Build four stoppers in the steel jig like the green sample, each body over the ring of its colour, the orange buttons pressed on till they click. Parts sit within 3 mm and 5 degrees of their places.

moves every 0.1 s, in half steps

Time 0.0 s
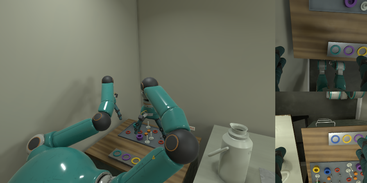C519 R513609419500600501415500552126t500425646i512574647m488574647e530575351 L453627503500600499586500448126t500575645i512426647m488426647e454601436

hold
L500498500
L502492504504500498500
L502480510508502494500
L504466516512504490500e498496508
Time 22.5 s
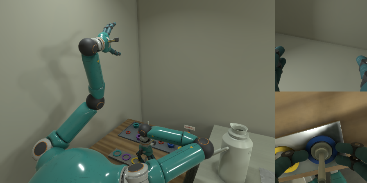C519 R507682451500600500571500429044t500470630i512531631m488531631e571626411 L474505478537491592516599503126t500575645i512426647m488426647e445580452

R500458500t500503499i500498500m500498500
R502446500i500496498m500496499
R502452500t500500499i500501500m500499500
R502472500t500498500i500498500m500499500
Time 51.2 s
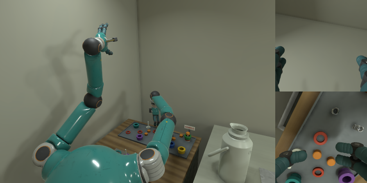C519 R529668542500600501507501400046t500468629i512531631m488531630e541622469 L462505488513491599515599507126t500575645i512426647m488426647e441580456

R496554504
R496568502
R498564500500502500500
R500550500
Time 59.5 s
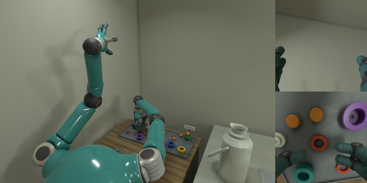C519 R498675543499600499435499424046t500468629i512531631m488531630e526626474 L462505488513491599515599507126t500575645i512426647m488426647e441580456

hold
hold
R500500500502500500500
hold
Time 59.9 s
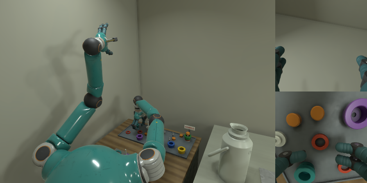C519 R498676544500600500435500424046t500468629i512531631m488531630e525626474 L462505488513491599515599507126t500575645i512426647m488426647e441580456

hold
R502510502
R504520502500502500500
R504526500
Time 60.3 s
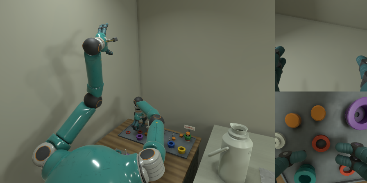C519 R498679544499600500434500425046t500468629i512531631m488531630e525627474 L462505488513491599515599507126t500575645i512426647m488426647e441580456

R502526500
R500530500
R498530500t500503500i500496500m500496500
R500524500t500504500i500495500m500495500
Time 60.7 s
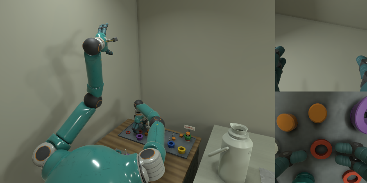C519 R499684544500600500434500425045t500468629i512530631m488530630e526630474 L462505488513491599515599507126t500575645i512426647m488426647e441580456

R500516500t500506500i500495500
R500508500t500505500i500495500m500495500
Rt500504500i500495500m500495500
R500500500t500503500i500495500m500495500
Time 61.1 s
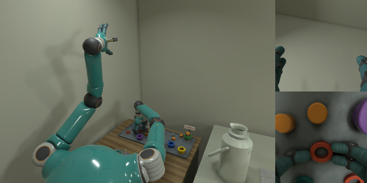C519 R499686544500600500434500425032t500474629i512523631m488524630e526631474 L462505488513491599515599507126t500575645i512426647m488426647e441580456

Ri500495500m500495500
Rt500498500i500501500m500495500
Rt500500499i500499499m500500499
Rt500503499i500498499m500499499
Rt500505498i500496498m500498498
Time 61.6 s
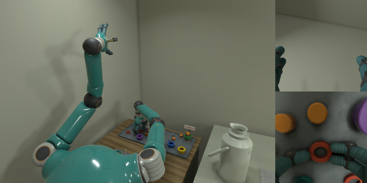C519 R499686544500600500434500425031t500474629i512522630m488522630e526631474 L462505488513491599515599507126t500575645i512426647m488426647e441580456

Rt500503499i500497499m500498499
R500496500t500504499i500496499m500497499
R500488498
R498472494500492500500t500504499i500496499
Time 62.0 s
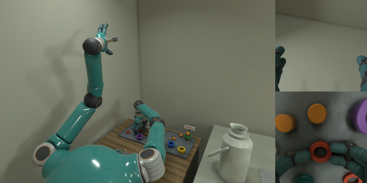C519 R499685544500600500434500425030t500474629i512522631m488521630e526631474 L462505488513491599515599507126t500575645i512426647m488426647e441580456

R496456484500484500500m500497499
R487450460500478500500i500495498
R480454433500474500500t500505498m500496499
R477460415500472500500
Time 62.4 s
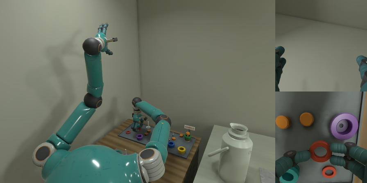C519 R496676536500600501446501416030t500474630i512522631m488521630e535627472 L462505488513491599515599507126t500575645i512426647m488426647e441580456

R475468407498472500500e559482478
R475474405498472500500t500506498
R473476405498472500500
R473480403498472500500i500495498
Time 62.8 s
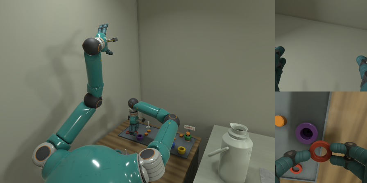C519 R489669514500600501467501406030t500474630i512522631m488521630e546623467 L462505488514491599515599507126t500575645i512426647m488426647e441580457

R473482405498472500500
R471484403498472502500
R471484403498472502500
R473488403498472500500
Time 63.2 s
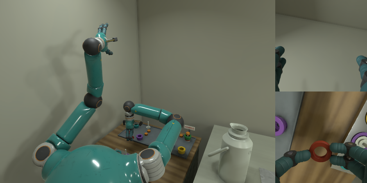C519 R484666495500600501485501401030t500475630i512522631m488521630e551622465 L462505488514491599515599507126t500575645i512426647m488426647e441580457

R473488405498474500500
R473492409498474500500
R475494415498472500500e490488504
R480500433498476500500
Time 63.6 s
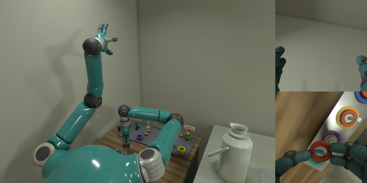C519 R477664474500600501508501400030t500475630i512522631m488521630e550620465 L462505488513491599515599507126t500575645i512426647m488426647e441580456

R487504452498480500500
R493504476
R496502492498496500500
hold
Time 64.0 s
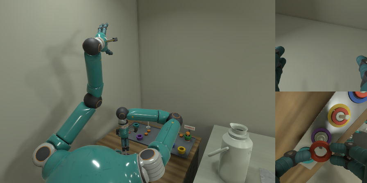C519 R476664469500600501515501401030t500475630i512522631m488521630e549620465 L462505488513491599515599507126t500575645i512426647m488426647e441580456

hold
R502508502t500507496i500493497m500494498
R502518500498500502500t500513493i500489495m500490496
R502530500t500518490i500485492m500486493
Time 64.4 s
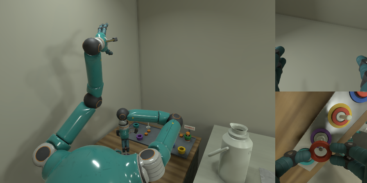C519 R476666469500600500515500401030t500475630i512522631m488521630e550621465 L462505488513491599515599507126t500575645i512426647m488426647e441580456

R500538500
R498548500t500519489i500483492m500485493
R498552500
R500546500
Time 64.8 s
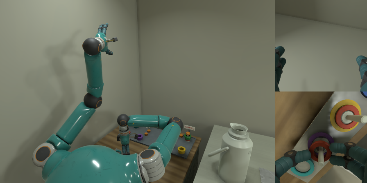C519 R476677469500600499515499401030t500474630i512521631m488521630e550627465 L462505488513491599515599507126t500575645i512426647m488426647e441580456

R500534500
R500528500
R500526500
R502522500
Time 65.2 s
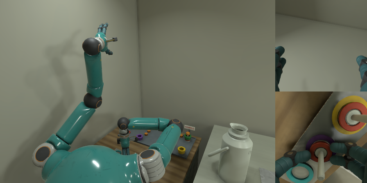C519 R476681469499600500515500401030t500475629i512522631m488522631e551631465 L462505488513491599515599507126t500575645i512426647m488426647e441580456

R502518498
Rt500518493m500483493
hold
hold
R502506498t500515495i500485494m500486494
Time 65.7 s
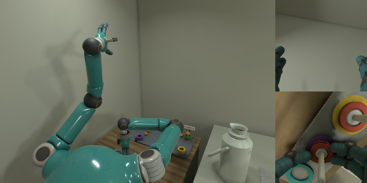C519 R476682470499600501515501401029t500476627i512522631m488522631e551631465 L462505488513491599515599507126t500575645i512426647m488426647e441580456

R502502498t500506498i500493498m500494498
R502502500t500500499i500501500m500501500
R502498500t500498499i500502500m500502500
R502476500500498500500t500497500i500504500m500504500
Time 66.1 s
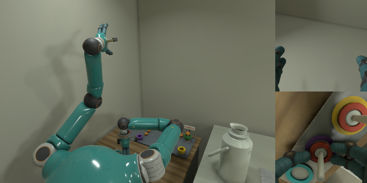C519 R476681469499600500515500401031t500474627i512523631m488522631e551631465 L462505488513491599515599507126t500575645i512426647m488426647e441580456

R506450504500494500500t500496501i500504500m500504500
R520432515500492500500t500495501i500507500m500508500
R537426527500490500500e527454479
R557436538500490500500t500498501
